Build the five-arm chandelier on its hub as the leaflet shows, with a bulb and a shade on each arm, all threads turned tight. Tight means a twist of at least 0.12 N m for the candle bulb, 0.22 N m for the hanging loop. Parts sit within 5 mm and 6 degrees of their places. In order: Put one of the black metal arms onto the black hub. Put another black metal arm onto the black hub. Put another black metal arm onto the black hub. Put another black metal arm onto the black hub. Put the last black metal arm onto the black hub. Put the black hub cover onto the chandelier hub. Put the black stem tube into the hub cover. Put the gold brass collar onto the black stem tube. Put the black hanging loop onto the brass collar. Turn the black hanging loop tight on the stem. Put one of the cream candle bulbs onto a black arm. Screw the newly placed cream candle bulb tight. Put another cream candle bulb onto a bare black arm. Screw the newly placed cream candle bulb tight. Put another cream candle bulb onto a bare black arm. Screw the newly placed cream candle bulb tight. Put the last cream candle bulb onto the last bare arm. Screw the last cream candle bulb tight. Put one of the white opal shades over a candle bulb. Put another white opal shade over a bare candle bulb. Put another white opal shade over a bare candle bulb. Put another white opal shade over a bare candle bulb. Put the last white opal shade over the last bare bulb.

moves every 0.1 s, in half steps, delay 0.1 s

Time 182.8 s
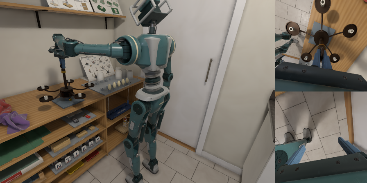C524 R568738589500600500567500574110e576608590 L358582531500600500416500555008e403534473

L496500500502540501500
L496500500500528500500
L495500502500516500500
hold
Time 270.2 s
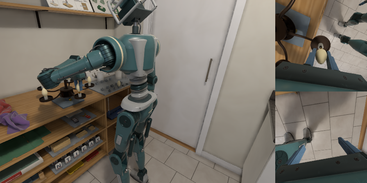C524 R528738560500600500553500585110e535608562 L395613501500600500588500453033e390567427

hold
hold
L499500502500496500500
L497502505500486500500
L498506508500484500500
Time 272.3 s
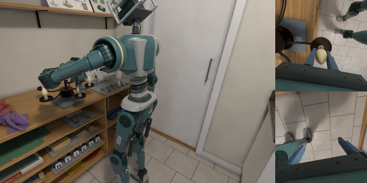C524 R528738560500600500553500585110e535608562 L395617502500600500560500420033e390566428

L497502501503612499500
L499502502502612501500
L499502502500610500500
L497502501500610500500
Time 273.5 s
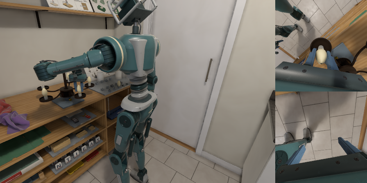C524 R528738560500600500553500585110e535608562 L395617502499600500403499523033e387556428

L499504502501614498500
L500504500499612497500
L498504499499612497500
L498504499499612497500
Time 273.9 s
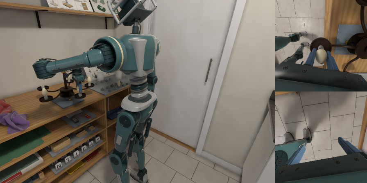C524 R528738560500600500553500585110e535608562 L395617502499600501451498587033e386554428

L498504499498612499500e496482505
L498502499498612499500
L497502501498614499500
L500502500500612500500
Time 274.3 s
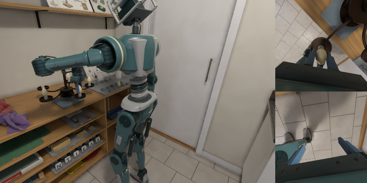C524 R528738560500600500553500585110e535608562 L395617502500600500531500595033e385551429

L500502500500610500500
L497502501500612500500
L497500501500612500500
L497502501500596500510
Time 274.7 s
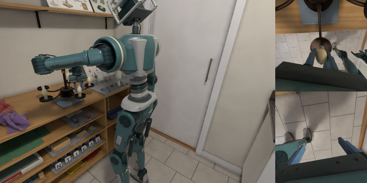C524 R528738560500600500553500585110e535608562 L395617502500600500590500543033e385549429

L499502502500520500500
L502500501500440500500
L503500499500396500500e501504498
L501500498498386499500
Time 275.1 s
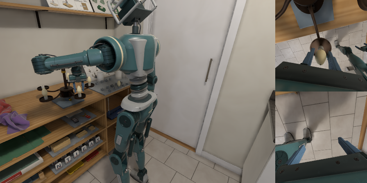C524 R527738560500600500553500585110e535608562 L395618502500600500578500562043e385549429

L498500499498388499500
L500500500500388500500
L500500500499388502500
L500500500500388500500
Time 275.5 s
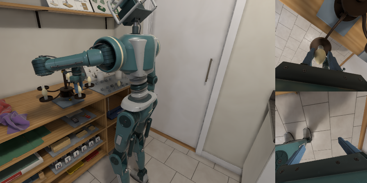C524 R528738560500600500553500585110e535608562 L395617502500600500508500600043e385552429

L500500500498386499500
L500500500498388499500
L500500500500388500500
L500500500500388500500
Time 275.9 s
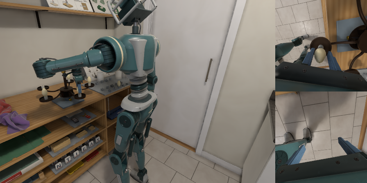C524 R528738560500600500553500585110e535608562 L395617502500600500432500573043e386555428

L500502500500386500500
L500502500500386500500
L500500500498388499500e502506501
L500500500498388499500
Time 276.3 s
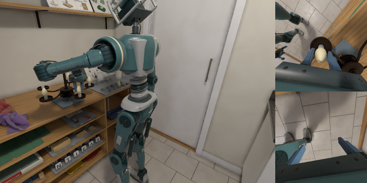C524 R528738560500600500553500585110e535608562 L395618502500600500400500500043e387557428

L502500501500388500500
L502500501500388500500
L500500500498388499500
L500500500498388499500
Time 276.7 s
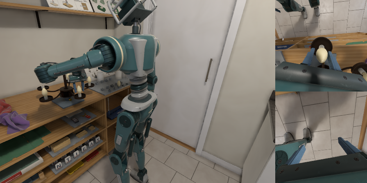C524 R528738560500600500553500585110e535608562 L395617502501600500432501426043e388560428

L500500500497388501500
L500500500497388501500
L500500500500388500500
L500500500500388500500
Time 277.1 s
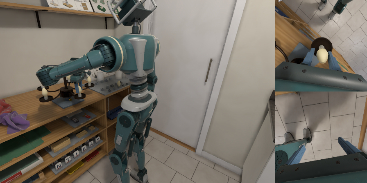C524 R527738560500600500553500585110e535608562 L395617502500600500508500400043e389564428

L500500500500388500500
L500500500498388499500
L500502500498388499500e506514501
L500500500498396499500
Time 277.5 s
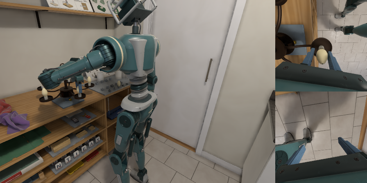C524 R528738560500600500553500585110e535608562 L395617502500600500578500438043e391568428

L500500500500432500500
hold
L500500500500496500500
hold
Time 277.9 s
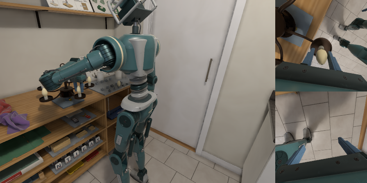C524 R528738560500600500553500585110e535608562 L395617502500600500593500464043e392569428

L502500501500508500483
L502500501500546500500
L500500500500588500500
L497502501502608501500
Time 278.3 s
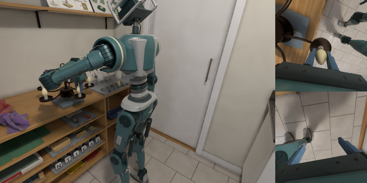C524 R528738560500600500553500585110e535608562 L395617502500600500577500436033e391568428

L496502503502612501500
L495502502502614501492
L494502504502612501500
L494502504502612501500
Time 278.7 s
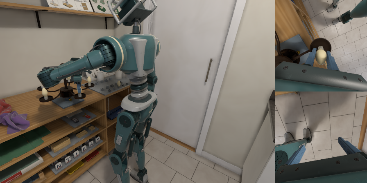C524 R528738560500600500553500585110e535608562 L396617501500600499506499400033e389564428

L494502504502614501500
L491504505503614499500e492478498
L493504505503614499500e492478498
L493504505504614500500
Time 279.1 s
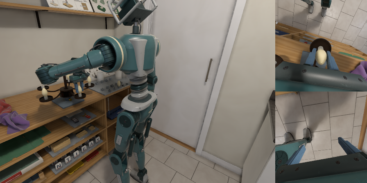C524 R528738560500600500553500585110e535608562 L396617501500600498431499427033e388560428

L492504507505614498500
L493504505504614497500
L495504506504612497500
L495504506504612497500
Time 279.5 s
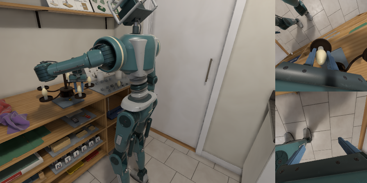C524 R528738560500600500553500585110e535608562 L395617501499600499400499501033e387557428

L496504505501614498500
L496504503501614498500
L496504503501614498500
L497504501501614498500e496482505
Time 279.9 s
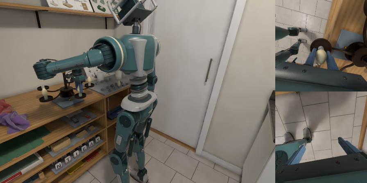C524 R528738560500600500553500585110e535608562 L395617502499600500433499574033e386555428

L497504501499612497500
L498504499498612499500
L500504500500612500500
L500502500500612500500
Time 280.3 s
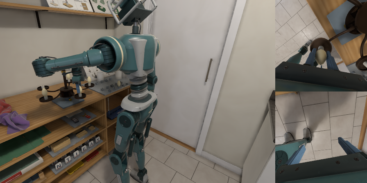C524 R528738560500600500553500585110e535608562 L395618502499600500509500600033e385552429

L500500500500614500500
L500500500500612500500
L500500500500612500500
L500500500501612498500
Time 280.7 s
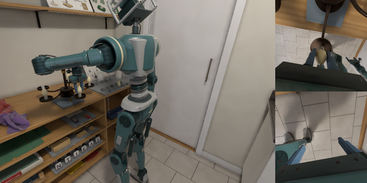C524 R528738560500600500553500585110e535608562 L395618502499600500579500561033e385550429

L500500500501598498510
L500502500500522500500
L500502500500438500500e500500500
L500500500500396500500
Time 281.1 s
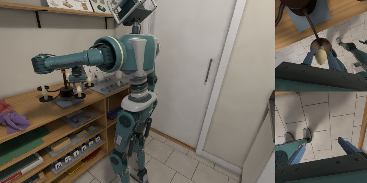C524 R528738560500600500553500585110e535608562 L395618502500600500589500546043e385549430

L500498500500388500500
L500500500498388499500
L500502500498386499500
L500500500500386500500
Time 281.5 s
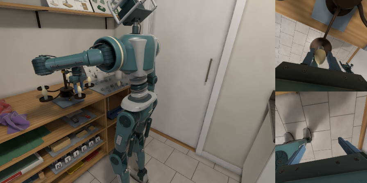C524 R528738560500600500553500585110e535608562 L395618502500600500527500596043e385551429

L502500501500388500500
L500500500500388500500
L500500500500386500500
L500500500500388500500
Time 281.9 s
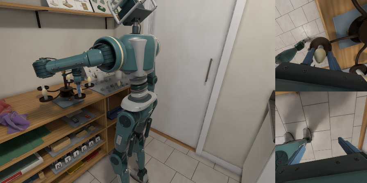C524 R527738560500600500553500585110e535608562 L395618502500600500447500585043e386554429

L500500500500402500486
L500500500500474500500e499496502
L500500500500554500500
L496500503502596501500
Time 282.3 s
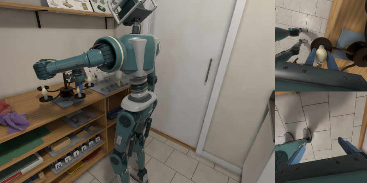C524 R528738560500600500553500585110e535608562 L395618501500600500430500572034e386554428

L496502503502604501500
L496502503502606501495
L494502504502606501500
L494500504502606501500
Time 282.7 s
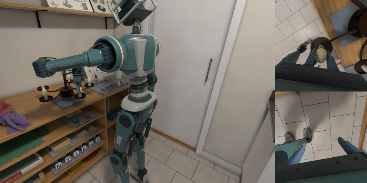C524 R528738560500600500553500585110e535608562 L396618501500600500498500600034e386552429

L494500504502606501500
L496502505502606501500
L495502506503606499500
L497502507503608499500
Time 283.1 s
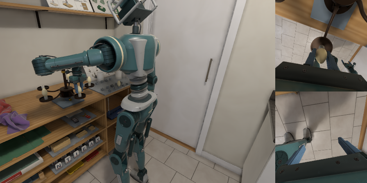C524 R527738560500600500553500585110e535608562 L395618501500600499566501575034e385550429

L500500504503604499500e496484503
L502500501502586501500
L502500501500560500500
L502500501500536500500
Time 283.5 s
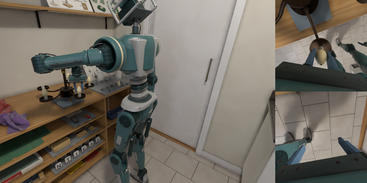C524 R527738560500600500553500585110e535608562 L395618502500600500597500525034e385548430

L500500500500522500500
L500500500500512500500
hold
hold
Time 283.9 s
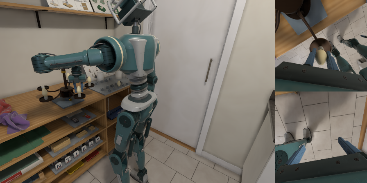C524 R528738560500600500553500585110e535608562 L395618502500600500599500517033e385548430

L500500500500504500514
hold
L500500500
hold
L500498500
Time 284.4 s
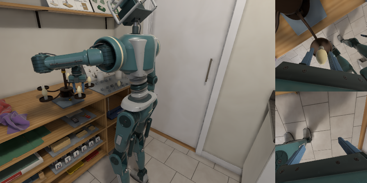C524 R528738560500600500553500585110e535608562 L395618502500600500599500515048e385548430

L500490500
L500478500
L500456500
L500438500
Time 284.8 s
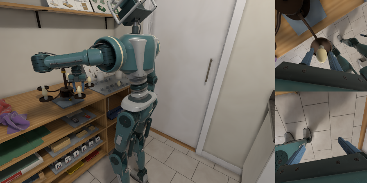C524 R528738560500600500553500585110e535608562 L395615502500600500599500515048e384546429

L500428500
L501432498
L500448500
L500468500
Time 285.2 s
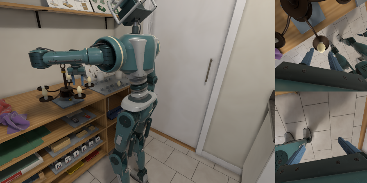C524 R528738560500600500553500585110e535608562 L395601502500600500599500515048e384540428

L500486500
hold
hold
B500500499
B503497493
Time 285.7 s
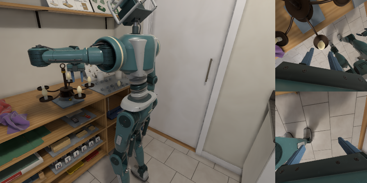C524 R528738560500600500553500585110e535608562 L395598502500600500599500515048e384539428

B507492480
B513487464
B517482451
L501500503 B521477440
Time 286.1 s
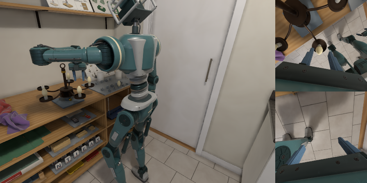C524 R532738563500600500559500581110e541608565 L396598515500600500600500508048e378539446

B523474432
B525472428
B526471425
B525472427
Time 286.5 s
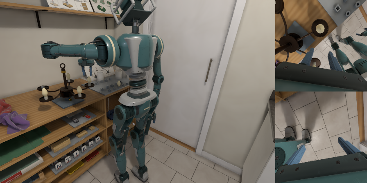C524 R546738570500600500574500567110e556608571 L403598550500600500599500488048e372539488

B523474432
B520477439
B517481450
B513486462
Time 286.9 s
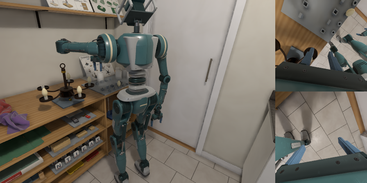C524 R561738574500600500586501552110e570608572 L417598582500600500595500469048e374539525

B508491476
hold
hold
hold
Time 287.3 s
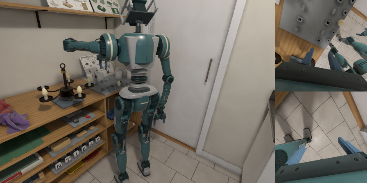C524 R566738574499600500589501546110e573608572 L422598591500600500593500463048e375539533

hold
hold
hold
hold
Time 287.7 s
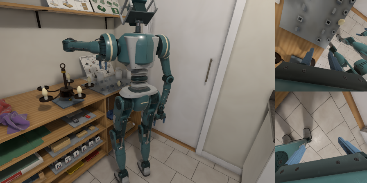C524 R565738574500600500588500547110e573608572 L422598591500600500593500463048e375539533

L505504503500490500500
L514510509500476500500
L527518518500452500500
L540526524500432500500
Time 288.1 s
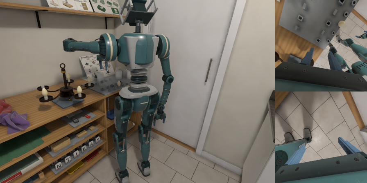C524 R565738574500600500589500547110e573608572 L424599592500600500597500475048e376541536

L549532528500416500500
L551536532498408499500
L555538533499402502500
L555538533499402502500
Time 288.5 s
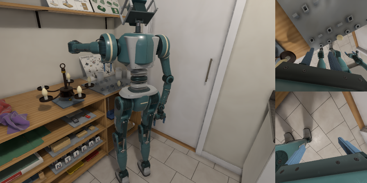C524 R565738574500600500589500547110e573608572 L434606599501600500593500536048e383546547

L555536533500402500500
L555536533500404500500
L554538531500404500500
L552540530502402501500
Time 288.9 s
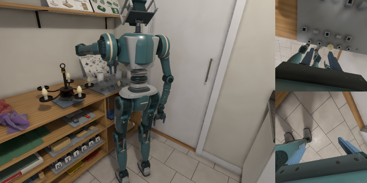C524 R565738574500600500589500547110e573608572 L446614606500600499547501588048e393553556

L545542526502402501500
L538548523500404500500
L525550517500410500500
L515548510502422501500
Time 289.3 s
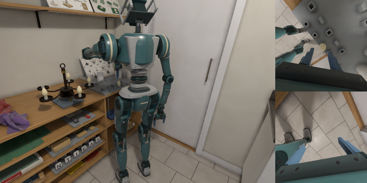C524 R565738574500600500589500547110e573608572 L454624611500600499478501598048e401561561

L506534505502444501500
L504522502500466500500
L502510501501484498500
L500506500
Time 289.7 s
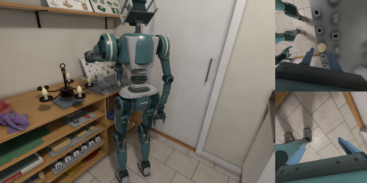C524 R565738574500600500589500547110e573608572 L456631612500600499445500584048e403565561

L498502499500498500500
hold
hold
L498512504
